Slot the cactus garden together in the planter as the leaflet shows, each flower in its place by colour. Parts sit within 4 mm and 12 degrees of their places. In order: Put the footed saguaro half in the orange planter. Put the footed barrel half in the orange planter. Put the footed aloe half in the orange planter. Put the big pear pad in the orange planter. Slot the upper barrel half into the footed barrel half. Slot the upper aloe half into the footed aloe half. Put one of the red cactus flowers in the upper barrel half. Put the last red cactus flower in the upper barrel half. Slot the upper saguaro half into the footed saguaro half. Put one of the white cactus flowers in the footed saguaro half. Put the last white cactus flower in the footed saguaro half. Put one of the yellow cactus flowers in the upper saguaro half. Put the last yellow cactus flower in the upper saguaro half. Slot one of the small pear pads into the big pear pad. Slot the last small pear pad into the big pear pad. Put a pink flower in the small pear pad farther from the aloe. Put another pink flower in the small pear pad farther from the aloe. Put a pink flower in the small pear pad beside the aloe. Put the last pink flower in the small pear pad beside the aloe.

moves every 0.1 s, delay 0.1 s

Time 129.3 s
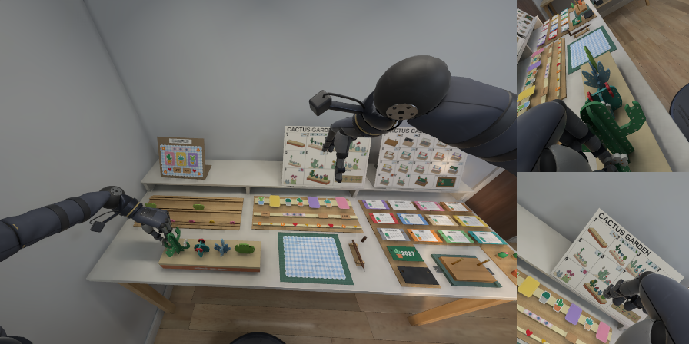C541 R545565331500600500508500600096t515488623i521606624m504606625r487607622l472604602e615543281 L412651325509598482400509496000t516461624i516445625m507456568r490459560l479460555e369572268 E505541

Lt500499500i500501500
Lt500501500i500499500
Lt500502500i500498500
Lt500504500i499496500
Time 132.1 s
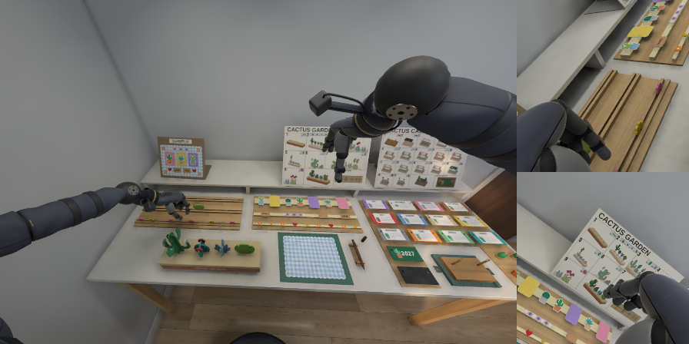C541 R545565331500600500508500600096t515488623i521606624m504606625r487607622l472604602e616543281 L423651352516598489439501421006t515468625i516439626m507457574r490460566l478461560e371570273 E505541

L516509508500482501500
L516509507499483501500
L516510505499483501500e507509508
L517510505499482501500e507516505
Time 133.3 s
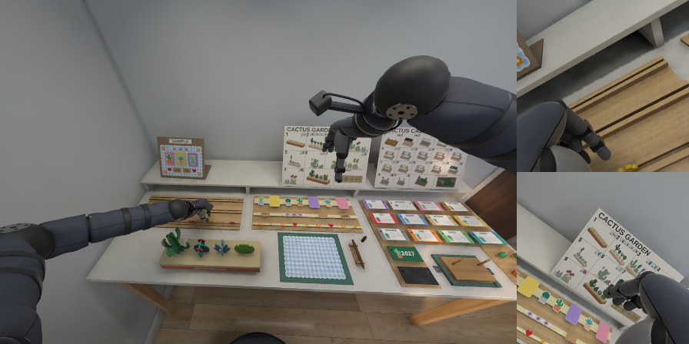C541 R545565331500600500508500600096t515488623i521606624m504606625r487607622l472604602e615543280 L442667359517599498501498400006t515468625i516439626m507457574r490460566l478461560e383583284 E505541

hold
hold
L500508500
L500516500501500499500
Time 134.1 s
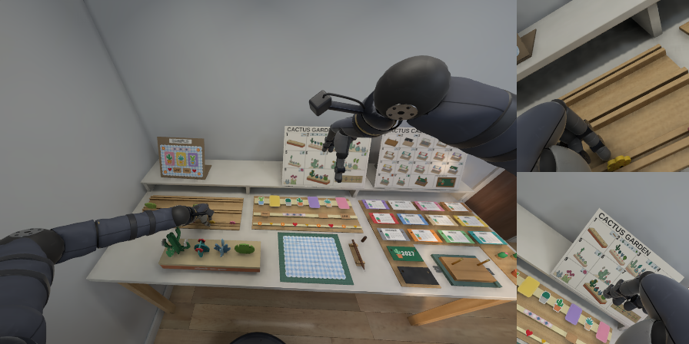C541 R545565331500600500508500600096t515488623i521606624m504606625r487607622l472604602e616543281 L442675359518598499501499400006t515468625i516439626m507457574r490460566l478461560e385587284 E505541

hold
hold
Lt500494500i500504500
Lt500493500i501505500
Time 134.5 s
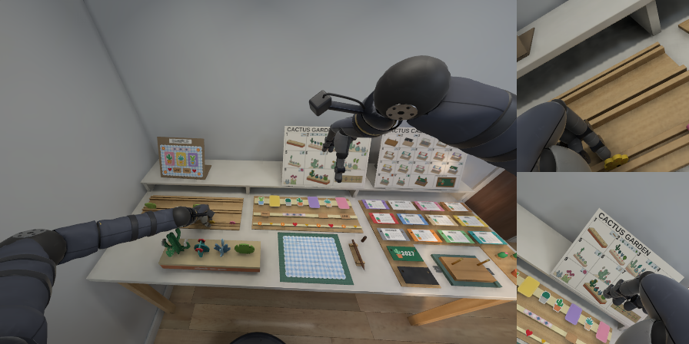C541 R545565331500600500508500600096t515488623i521606624m504606625r487607622l472604602e615543281 L442675359518598499501499400005t515468625i516439626m507457574r490460566l478461560e385588284 E505541

Li501506500
Lt500495499i501505499
Lt500491497i501509497m500500498r500500498l501499498
Lt500491497i501509497m500500497r500500497
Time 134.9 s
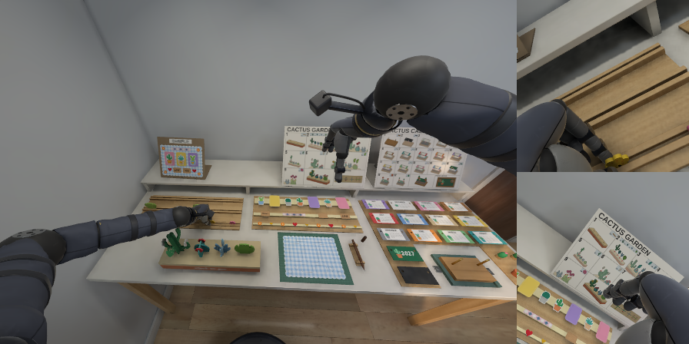C541 R545565331500600500508500600096t515488623i521606624m504606625r487607622l472604602e615543281 L442675359518598500501499400000t515462625i516443626m507457574r490460566l478461560e385588284 E505541

L499500500m500500497l501499497
L499494500m500500497r500500497l501500497
L498486499t500493498i501507498m500500497r500500497
L496476494m500500497l500500498
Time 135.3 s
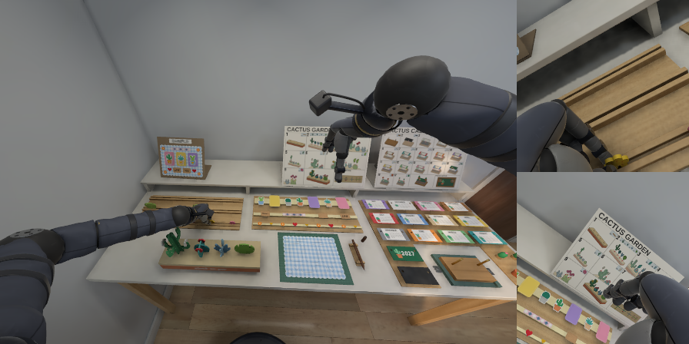C541 R545565331500600500508500600096t515488623i521606624m504606625r487607622l472604602e615543280 L442673359518598499501499400000t515460624i516445625m507457570r490460562l479460556e385587284 E505541

L491469489501500500500t501496499i501504499m500500497r500499498l500499498
L485463483501499500500e477475482
L481460477501499501500
L478459474502499501500t501495498
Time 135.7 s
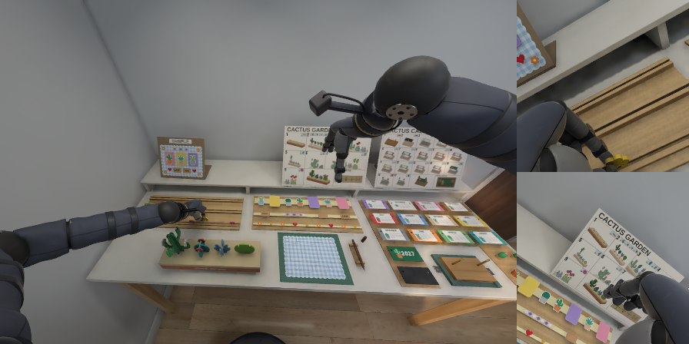C541 R545566331500600500508500600096t515488623i521606624m504606625r487607622l472604602e615543280 L437660353517598501502501400000t515460624i517445626m507456567r490459560l479459554e377580278 E505541

L477460473502499500500t501494498i501506498
L476462472501498500500t501493498r500499499
L476464471501499501500i501507498m500499499l500500499
L478471473501499501500m500499498r500499498
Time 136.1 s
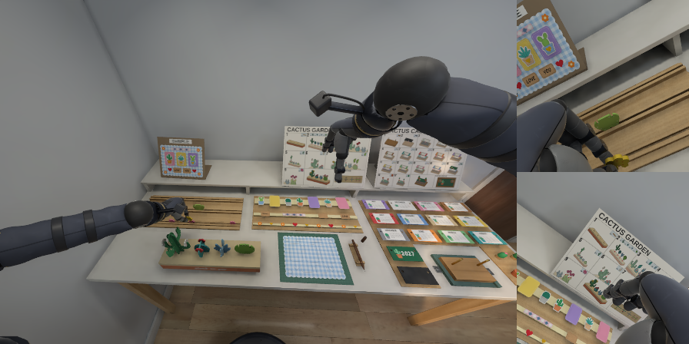C541 R545566331500600500508500600096t515488623i521606624m504606625r487607622l472604602e616543281 L427643341516599505505504400000t515460624i517445625m507456567r490458559l479459554e367568264 E505541

L481480477l500500499
L488494485
L494506494500500500500t501494498i500506498
L498508499t501496499i500504499m500500501r500500501
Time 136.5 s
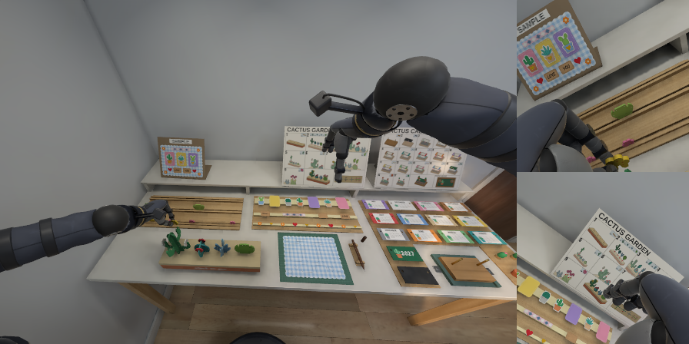C541 R545566331500600500508500600096t515488623i521606624m504606625r487607622l472604602e615543281 L420636333515599506505505400000t515460624i517445626m507455565r490458558l478459553e362560251 E505541

L499504500m500501502l501500501
Lr500501502
L500500499i501504498m500500502
hold
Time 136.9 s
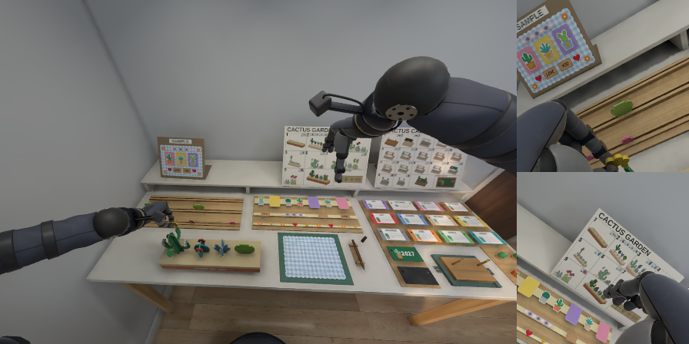C541 R545566331500600500508500600096t515488623i521606624m504606625r487607622l472604602e615543280 L420638333515599506505505400000t515460625i516445626m507456567r490458559l479459554e362561251 E505541

L500503499503501498500
L500507499505501497500
L500507498
L500505499501500499500
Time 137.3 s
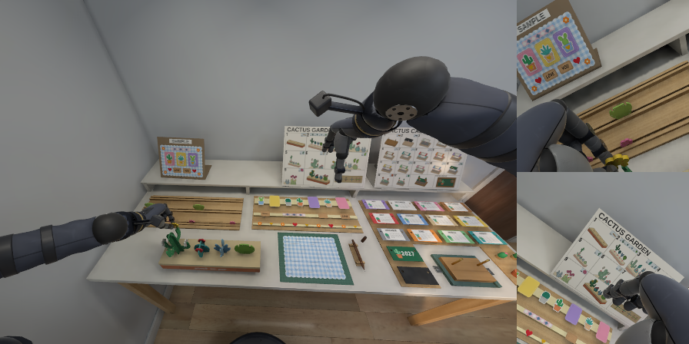C541 R545566331500600500508500600096t515488623i521606624m504606625r487607622l472604602e615543280 L420640333518598510505509401000t515460625i516445625m507456568r490459560l479459554e362561250 E505541

L501505500
L501506500
L500504500
hold
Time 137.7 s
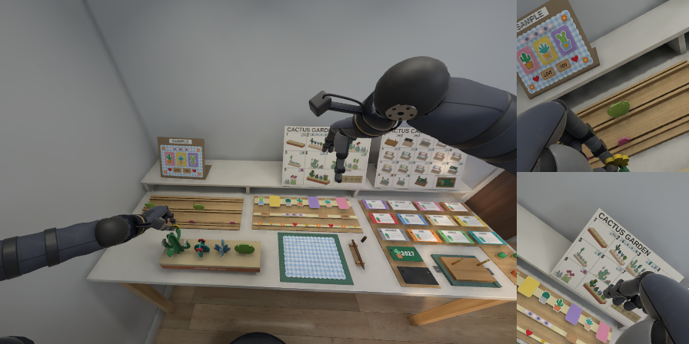C541 R545566331500600500508500600096t515488623i521606624m504606625r487607622l472604602e615543281 L420642332519598510505509401000t515460625i516445625m507456568r490459560l479459554e362561250 E505541

hold
hold
L500503500499501501500
L500506501497501501500
L501507501
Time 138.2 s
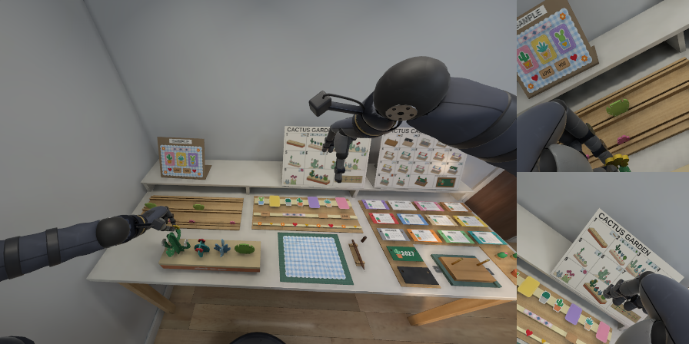C541 R545566331500600500508500600096t515488623i521606624m504606625r487607622l472604602e615543281 L420643333518598509504508400000t515460625i516445625m507456568r490459560l479459554e362562251 E505541

L501506500
L500504499
hold
hold
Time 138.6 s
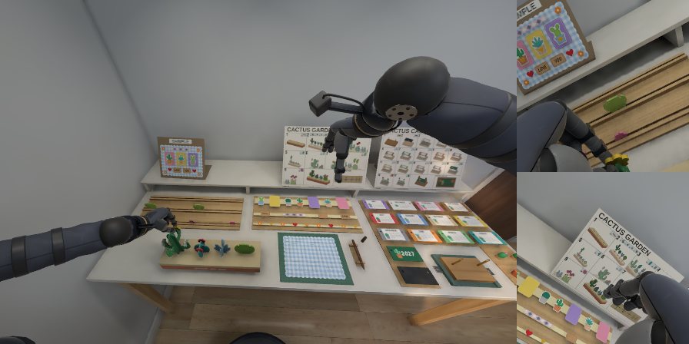C541 R545566331500600500508500600096t515488623i521606624m504606625r487607622l472604602e615543281 L420645332518598507504507400000t515460625i516445625m507456568r490459560l479459554e363563252 E505541

hold
Lt500497499i500503499l500500501
Lt500499500i500501500l500500501
Lt500501500i500499500l500500499
Lt500502500i500498500l500500499
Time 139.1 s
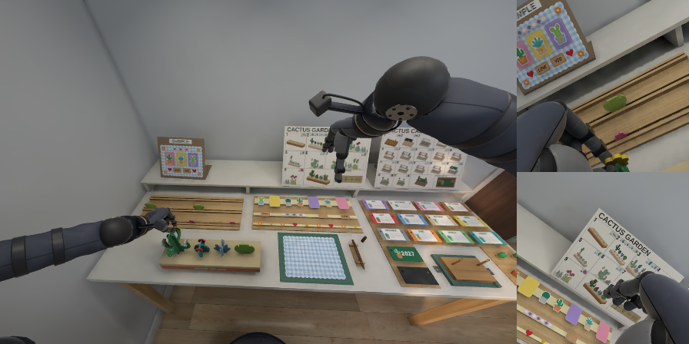C541 R545566331500600500508500600096t515488623i521606624m504606625r487607622l472604602e615543281 L420645332518598507504507400000t515461625i516444626m507456568r490459560l479459555e363563252 E505541

Lt500504500i500497500
Lt500505500i499495500
Lt500506500m500500502r500500502l500500502
Lm500501504r500500503l500500503
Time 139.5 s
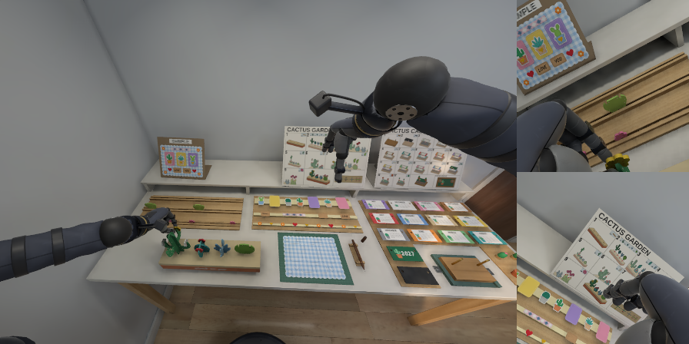C541 R545566331500600500508500600096t515488623i521606624m504606625r487607622l472604602e615543281 L420645333518598507504507400002t515465625i516441625m507456568r490459560l478459554e363563252 E505541

Lr500500503l500500503
Lm499501504
L500499500m499500502r500500502l500500502
L500494500m500500502r500500502
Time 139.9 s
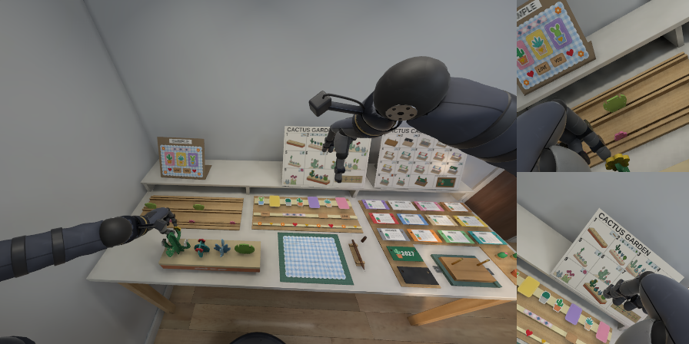C541 R545566331500600500508500600096t515488623i521606624m504606625r487607622l472604602e615543281 L420645333518598507504507400005t515468625i515439625m506457573r490459563l478460557e363563252 E505541

L499488501
L492486505r500500502l500501501
L483489510499500501500r500501501
L471498517499500502500r500501501
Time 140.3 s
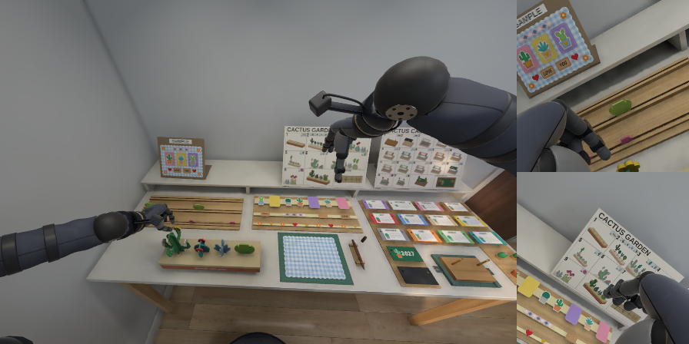C541 R545566331500600500508500600096t515488623i521606624m504606625r487607622l472604602e615543281 L417640334517598507504507400006t515468625i515439625m507457574r490459565l478460559e362561251 E505541

L464508522498501503500l501501501
L462514523498501503500
L462516523499500503500
L462518522499500504500
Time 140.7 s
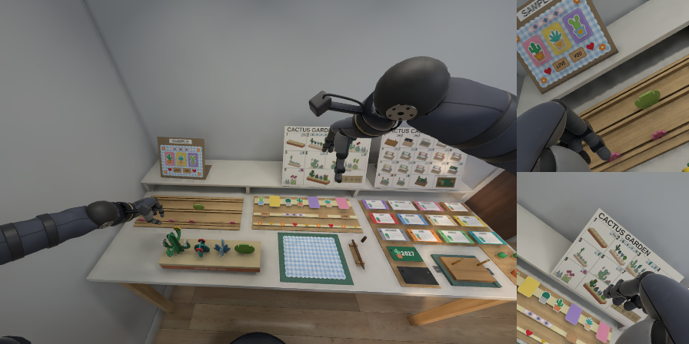C541 R545566331500600500508500600096t515488623i521606624m504606625r487607622l472604602e616543280 L402644343514599504503504400006t515468625i515439625m507457574r490460566l479461560e363561252 E505541

L462519522498501504500
L463520522498501503500e506507519
L464521522499500503500e508508523
L464522522499500504500
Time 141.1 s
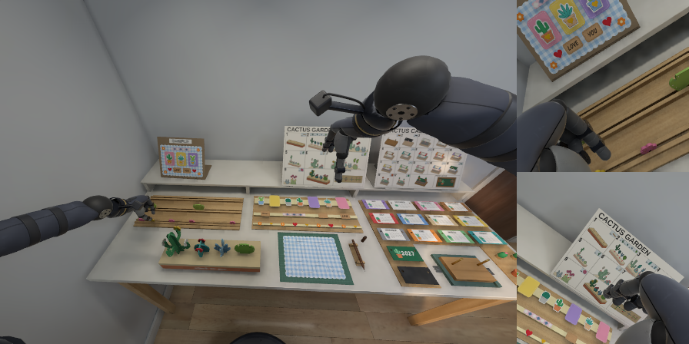C541 R545565331500600500508500600096t515488623i521606624m504606625r487607622l472604602e615543281 L386652353509600502502501400006t515468625i515439625m507457574r490460566l479461560e365565259 E505541

L466524520498500504500
L472524516499501503500
L479524511
L488521506500500501500
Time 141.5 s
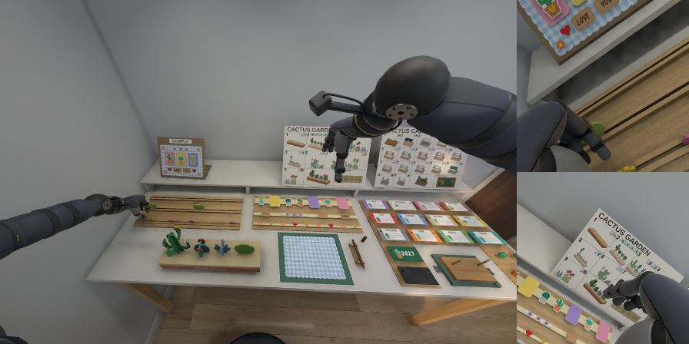C541 R545565331500600500508500600096t515488623i521606624m504606625r487607622l472604602e615543280 L372663360505600499501499400006t515468625i515439625m507457574r490460566l479461560e369571269 E505541

L496515502
L500508500
hold
hold
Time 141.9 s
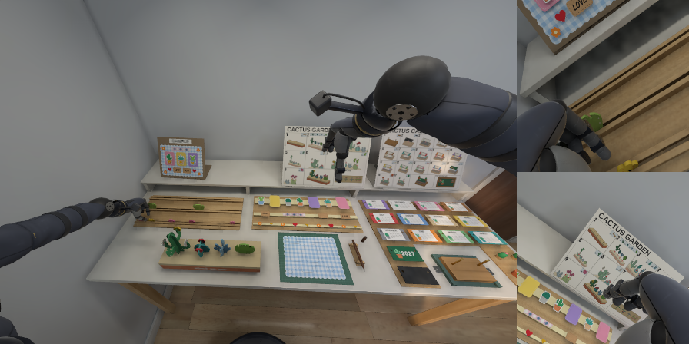C541 R545565331500600500508500600096t515488623i521606624m504606625r487607622l472604602e615543281 L371669362505600499501499400006t515468625i515439625m507457574r490460566l479461560e372576272 E505541

hold
L500508500500500501500
L500516500
L500517499
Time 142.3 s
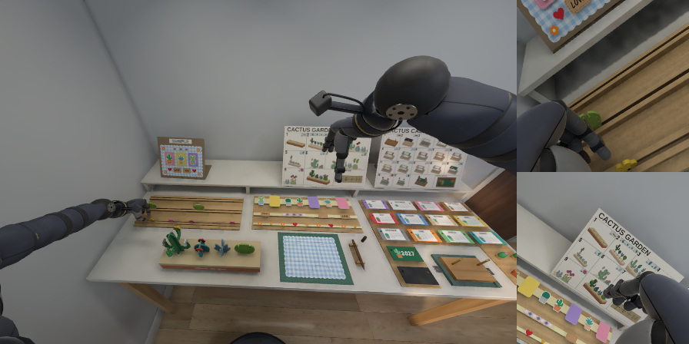C541 R545565331500600500508500600096t515488623i521606624m504606625r487607622l472604602e615543281 L371671362504600499501499400006t515468625i515439625m507457574r490460566l479461560e373577272 E505541

L500513500
L500507500
hold
hold
